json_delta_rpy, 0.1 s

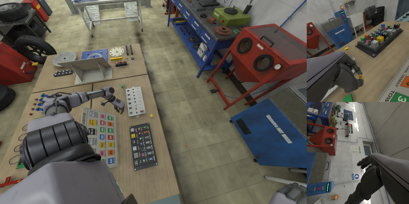R 508 -376 1269, 72 -62 -30, 67 53 51, 96, tips 15 -12 123, 26 105 124, 5 106 125, -16 106 122, -40 102 103. L 201 523 916, -27 -15 -95, -70 71 8, 1, tips 15 -35 124, 21 -57 125, 5 -45 63, -12 -43 56, -28 -40 51. Base. Camera 201 51 1763, 31 38 -87, 78 -63 0

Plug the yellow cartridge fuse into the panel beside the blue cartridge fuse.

{"left": {"grip": 0.00}, "base": {"forward": -2.4, "left": -30.6, "turn_left": 1.4}}
